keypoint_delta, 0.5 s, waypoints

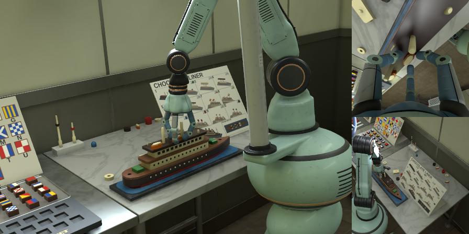R -22 472 1283, -6 100 -2, 74 3 -68, 33, tips 0 -27 147, 20 11 145, -21 12 147. Base. Camera 1430, -2 30 95, 100 6 0

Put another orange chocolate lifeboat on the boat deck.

R492447514503499498495499503t500502500i501501502m500500500
